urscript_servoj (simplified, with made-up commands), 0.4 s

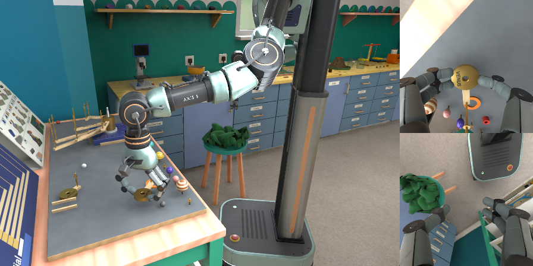R joints -46 4 130 1 -84 -80, 175 -254 47, 0 -4 -100, 13 99 -3, 60, tips 0 -39 146, 12 38 146, -12 38 146. L joints 8 45 62 45 -78 149, 412 587 45, 0 0 -100, 98 -20 0, 39, tips 0 28 130, 12 -28 131, -12 -28 131. Torso joints 798. Base. Camera 200 1166 477, 10 -91 -39, -99 -12 1
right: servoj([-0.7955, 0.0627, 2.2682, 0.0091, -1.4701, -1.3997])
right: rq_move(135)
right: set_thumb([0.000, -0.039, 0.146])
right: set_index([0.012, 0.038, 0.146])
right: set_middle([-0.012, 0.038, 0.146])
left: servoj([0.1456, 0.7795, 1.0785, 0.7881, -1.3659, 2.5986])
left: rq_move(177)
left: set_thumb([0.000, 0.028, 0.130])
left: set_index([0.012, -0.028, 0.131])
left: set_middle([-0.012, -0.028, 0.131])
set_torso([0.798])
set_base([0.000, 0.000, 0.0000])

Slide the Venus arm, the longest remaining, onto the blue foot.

right: servoj([-0.7952, 0.0640, 2.2677, 0.0106, -1.4698, -1.3988])
right: rq_move(134)
left: servoj([0.1550, 0.7046, 1.2349, 0.7011, -1.4701, 2.4468])
left: rq_move(207)
left: set_thumb([0.000, 0.011, 0.122])
left: set_index([0.012, -0.015, 0.126])
left: set_middle([-0.012, -0.015, 0.126])
set_base([0.000, 0.000, 0.0001])
